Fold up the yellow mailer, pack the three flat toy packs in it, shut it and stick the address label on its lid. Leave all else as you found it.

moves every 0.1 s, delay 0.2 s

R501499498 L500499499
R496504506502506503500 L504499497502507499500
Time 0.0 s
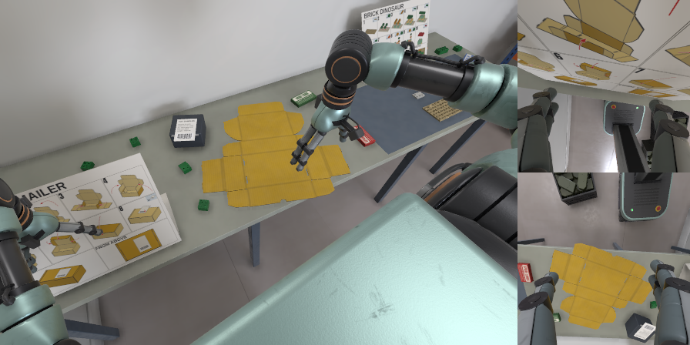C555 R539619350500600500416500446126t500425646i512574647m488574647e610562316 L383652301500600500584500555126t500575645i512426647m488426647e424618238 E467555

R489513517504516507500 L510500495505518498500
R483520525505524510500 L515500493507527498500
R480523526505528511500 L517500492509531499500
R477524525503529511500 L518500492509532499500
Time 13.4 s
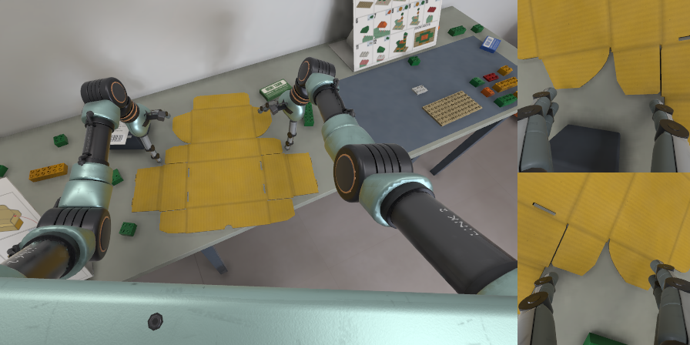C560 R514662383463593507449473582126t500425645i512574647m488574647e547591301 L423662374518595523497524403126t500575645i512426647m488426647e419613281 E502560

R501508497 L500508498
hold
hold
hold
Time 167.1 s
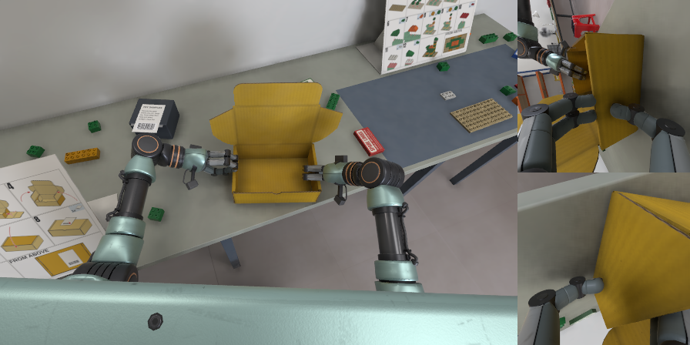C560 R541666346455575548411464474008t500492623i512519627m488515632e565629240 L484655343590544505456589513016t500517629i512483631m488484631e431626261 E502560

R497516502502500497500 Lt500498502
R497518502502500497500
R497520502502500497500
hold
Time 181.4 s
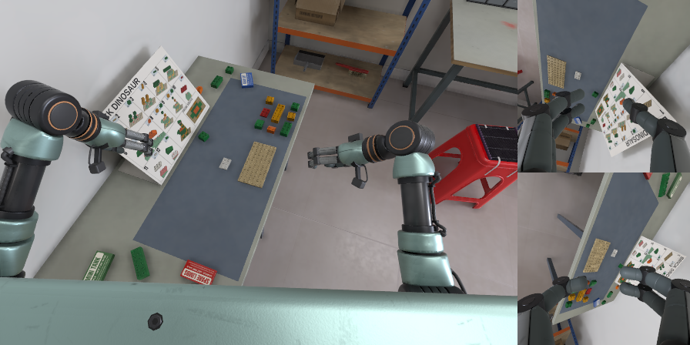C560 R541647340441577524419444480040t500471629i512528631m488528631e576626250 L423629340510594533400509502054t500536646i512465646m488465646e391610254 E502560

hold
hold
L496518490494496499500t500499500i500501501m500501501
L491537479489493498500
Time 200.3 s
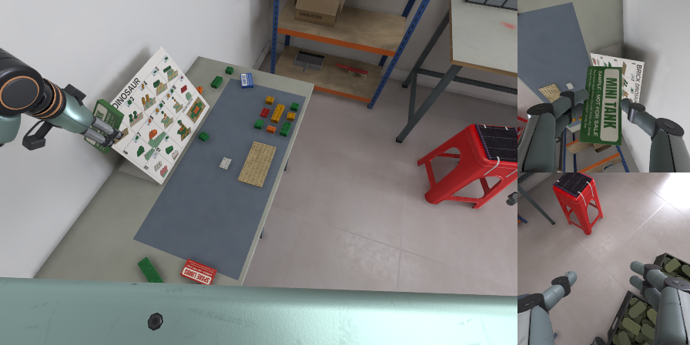C560 R691672312544586524548500412076t500453645i512545647m488546647e627592235 L415606339492590543421468552047t500532645i512470646m488465647e381598260 E502560

hold
B500500502
B500502508
B500504517
B500506526
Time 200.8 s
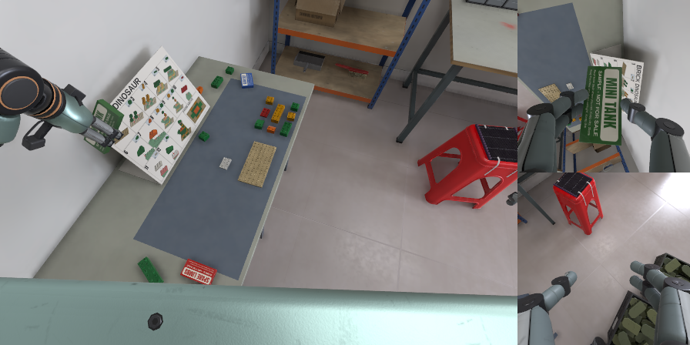C560 R691673312544586524548500412076t500453645i512545647m488546647e627592235 L415606339492590543421468552047t500532645i512470646m488465647e381598260 E502560

R498497499500500500500 B500507535
B501509543
B501510551
Li500507498 B501512559
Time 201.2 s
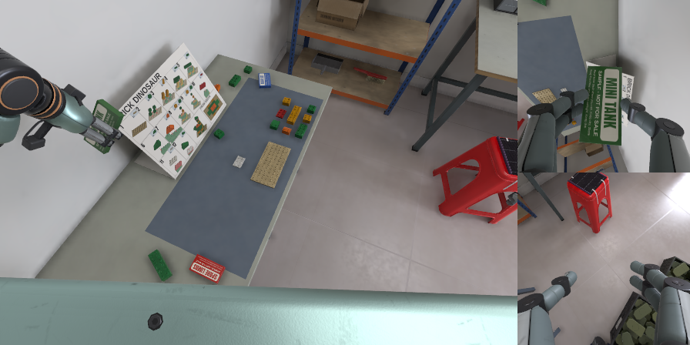C560 R691672312544587524548500412076t500453645i512545647m488546647e627592235 L415606339492590543421468552047t500532645i512470646m488465647e381598260 E502560

B500513565
B500515572
B500515575
R498498499 B501516580
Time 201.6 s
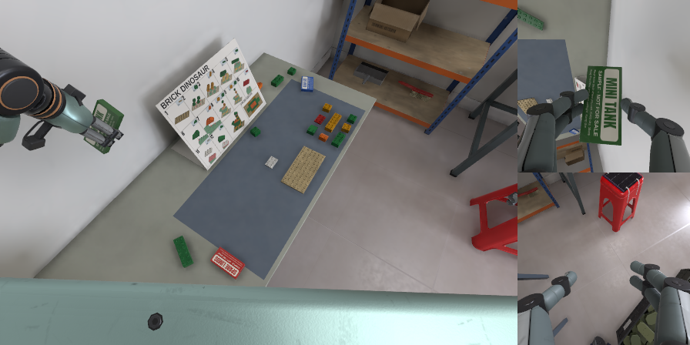C560 R691673312544587524548500412076t500453645i512545647m488546647e628592231 L415606339492590543421468552047t500532645i512470646m488465647e383598263 E502560

B501517582
L499499499 B500518586
B500518586
B500517585
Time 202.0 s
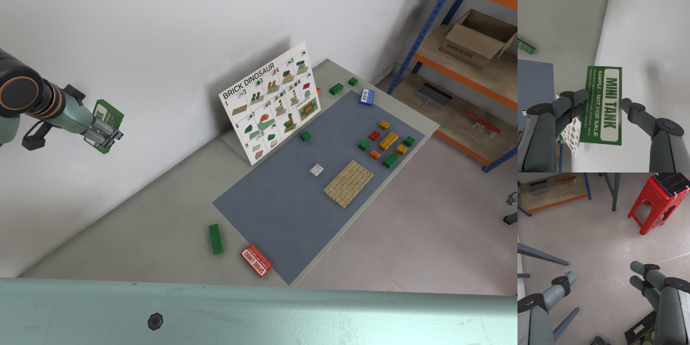C560 R691673312544587524548500412076t500453645i512545647m488546647e628592230 L414606339492590543421468552047t500532645i512470646m488465647e383598263 E502560

B500517584
B500517584
B501516578
B501515575
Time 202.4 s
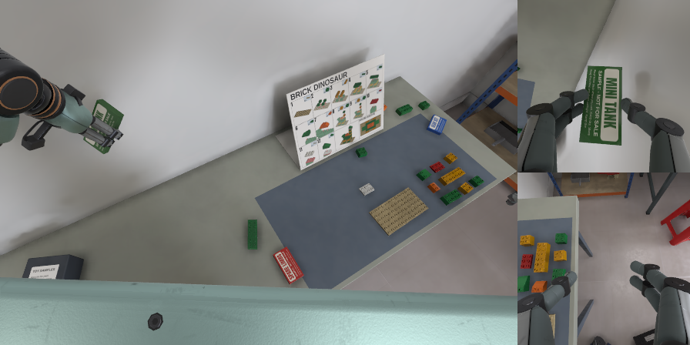C560 R691672312544587524548500412076t500453645i512545647m488546647e628592235 L415606339492590543421468552047t500532645i512470646m488465647e381598260 E502560

B500514571
B500513564
B500512556
B501510550
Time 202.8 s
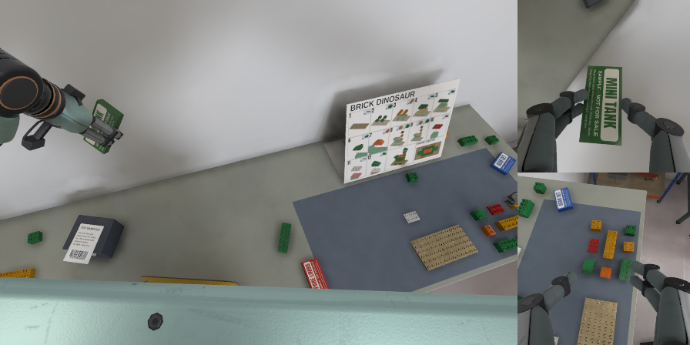C560 R691672312544587524548500412076t500453645i512545647m488546647e628592234 L415606339492590543421468552047t500532645i512470646m488465647e381598260 E502560

B501508544
B501507535
B500506526
B500504516
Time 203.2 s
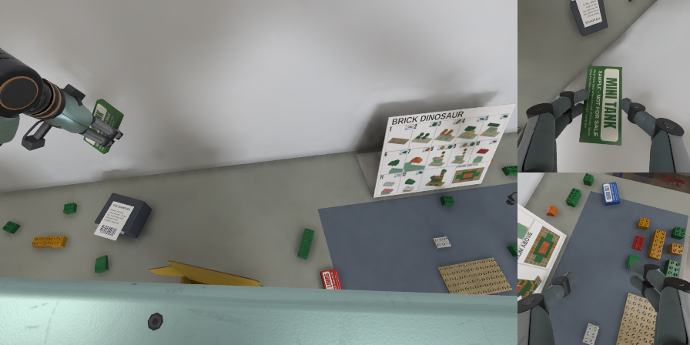C560 R691672312544587524548500412076t500453645i512545647m488546647e628592233 L415606339492590543421468552047t500532645i512470646m488465647e382598261 E502560

B500501507
B500495502
B501485501
B502473502
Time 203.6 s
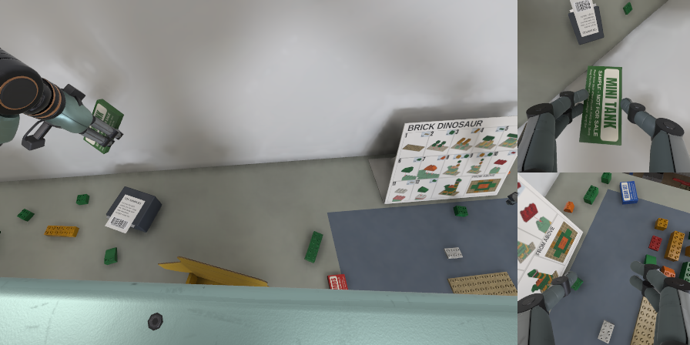C560 R692672312544586524548500412076t500453645i512545647m488546647e628592235 L415606339492590543421468552047t500532645i512470646m488465647e381598260 E502560

B503462503
B503453504
B503444504
B504438505
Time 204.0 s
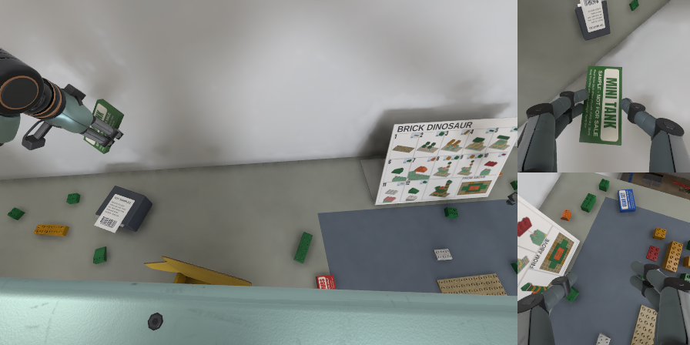C560 R691672312544586524548500412076t500453645i512545647m488546647e625592235 L415606339492590543421468552047t500532645i512470646m488465647e379598260 E502560

B504434506
B505430506
B504430506
B504433506
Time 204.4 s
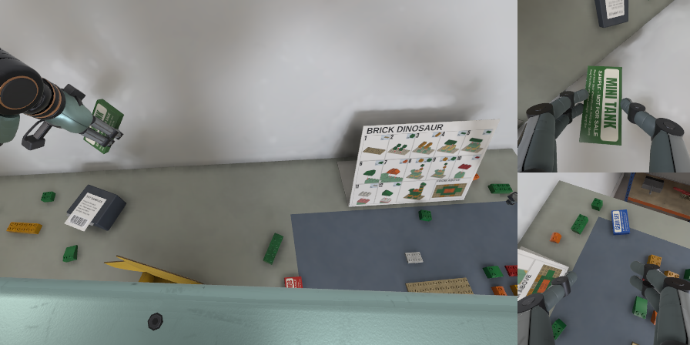C560 R691672313544586524548500412076t500453645i512545647m488546647e624592235 L415606339492590543421468552047t500532645i512470646m488465647e377598261 E502560

B504436506
B504441505
B504448504
B503456503
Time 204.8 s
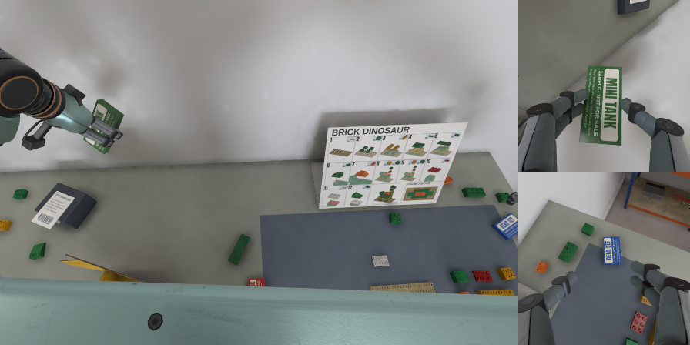C560 R690673313544587524548500412076t500453645i512545647m488546647e626592235 L414605339492590543421467552047t500532645i512470646m488465647e380598260 E502560

B502467503
B501479502
B501490501
hold
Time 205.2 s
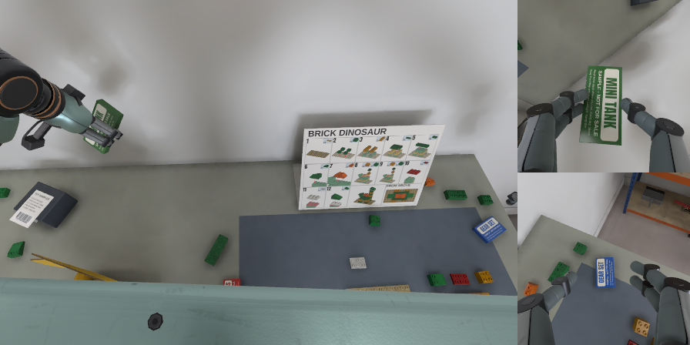C560 R690673313543587524548500412076t500453645i512545647m488546647e625592235 L414605339491590543421467552047t500532645i512470646m488465647e378597260 E502560

hold
hold
hold
hold
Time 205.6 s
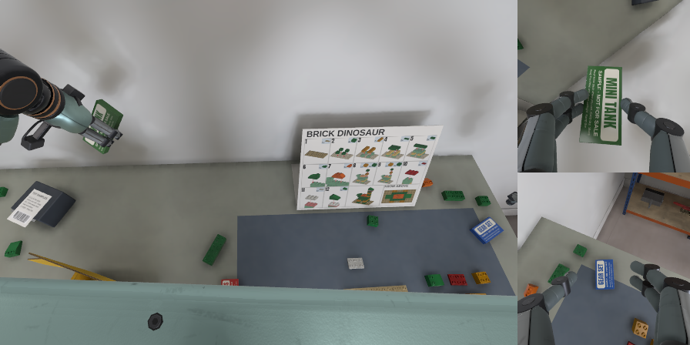C560 R691672312544586524548500413076t500453645i512545647m488546647e628592235 L415606339492590543421468552047t500532645i512470646m488465647e381598260 E502560

hold
hold
hold
hold
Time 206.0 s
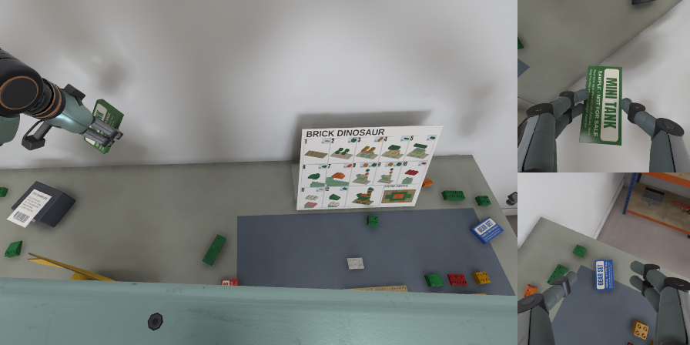C560 R691673312544587524548500412076t500453645i512545647m488546647e627592235 L414606339492590543421468552047t500532645i512470646m488465647e380598260 E502560

hold
R500501499 L500501499
R500507499e500508501 L500506499e501508501
R499515499e500516500 L499515498e500516500
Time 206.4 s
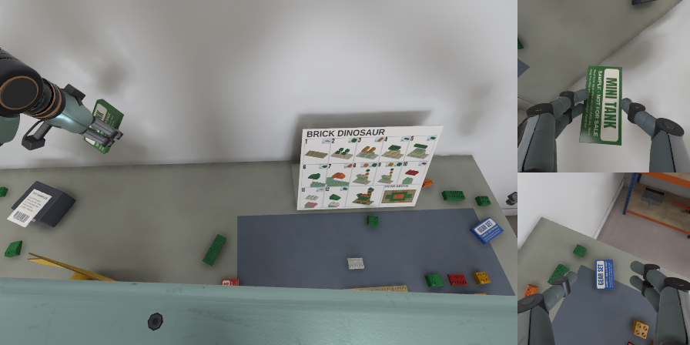C560 R691673312544587524548500412076t500453645i512545647m488546647e627592235 L415606339492590543421468552047t500532645i512470646m488465647e381598260 E502560

R499521499e500523501 L499522498e500522500
R499522500e499524501 L499523499e501524499
R499520500e500522501 L499520499e501522501
R500513499e502516499 L499514499e500518502
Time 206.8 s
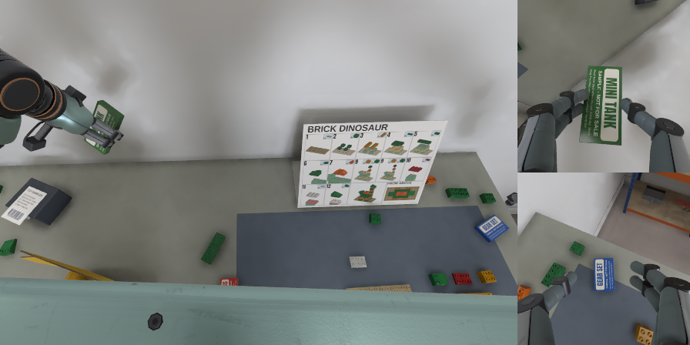C560 R691673313544587524548500412076t500453645i512545647m488546647e627591235 L415607339492590543421468552047t500532645i512470646m488465647e381597260 E502560

R500505498
hold
hold
hold
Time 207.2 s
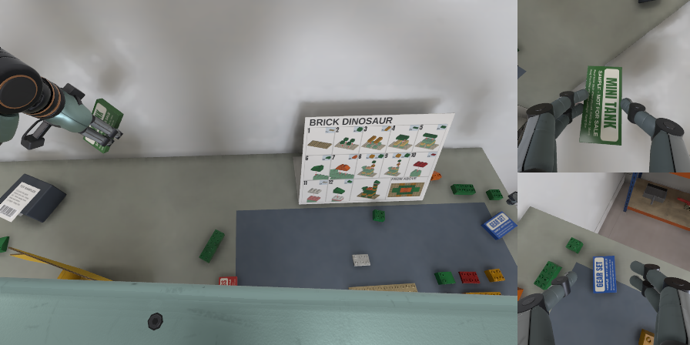C560 R691672312544587524548500413076t500453645i512545647m488546647e628592235 L415605339492590543421468552047t500532645i512470646m488465647e381598260 E502560

hold
R502520501t500501500i500499500m500499500
R503540502t500505500i500496500m500496500
R500549502t500501500i500499500m500499500
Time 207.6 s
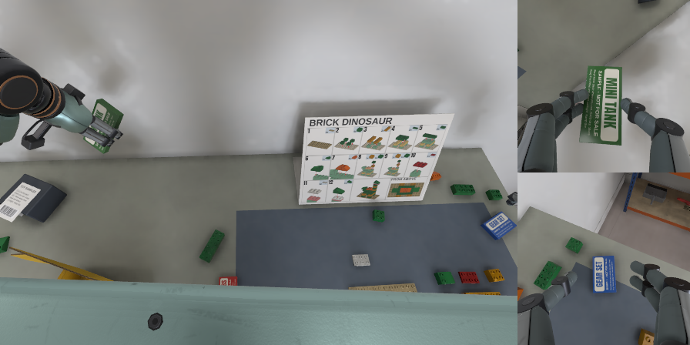C560 R692675313544586524548500412076t500453645i512545647m488545647e626594237 L415606339492590543421468552047t500532645i512470646m488465647e381598261 E502560

R499540501t500505500i500496500m500496500
R498529500t500500501i500501500m500501500
R499518499
R499508498t500498500m500501500
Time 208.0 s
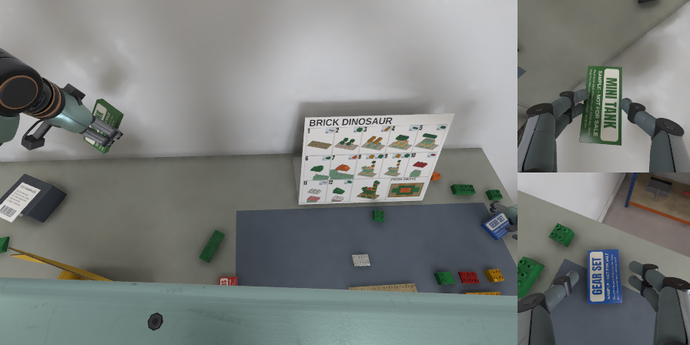C560 R692692313544587524548500412069t500457645i512543647m488543647e617603249 L414606339492590543421468552047t500532645i512470646m488465647e381598260 E502560

hold
R500499499
hold
hold
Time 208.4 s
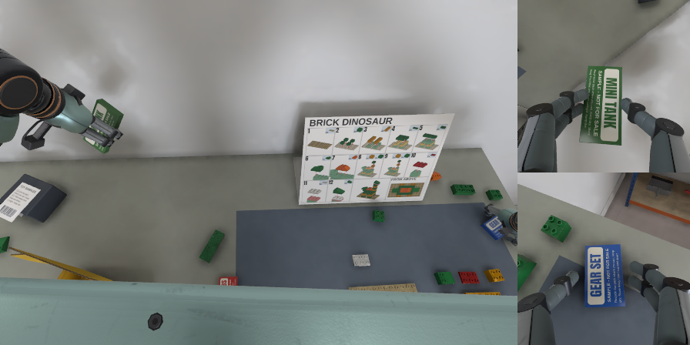C560 R692695313544587524548500413072t500455645i512544647m488544647e616603252 L415606339492590543421468552047t500532645i512470646m488465647e381598260 E502560

Rt500504500i500496500m500496500
Rt500505500i500495500m500495500
Rt500505500i500495500
Rt500505500i500495500m500495500
Rt500505500i500495500m500495500
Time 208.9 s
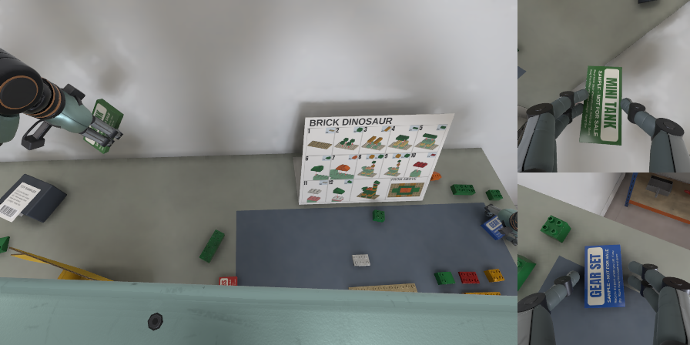C560 R692695313544587524548500412066t500458645i512541647m488541647e616603252 L415606339492590543421468552047t500532645i512470646m488465647e381598260 E502560

Rt500505500i500495500m500495500
Rt500505500i500495500m500495500
Rt500505500i500495500m500495500
Rt500505500i500495500m500495500
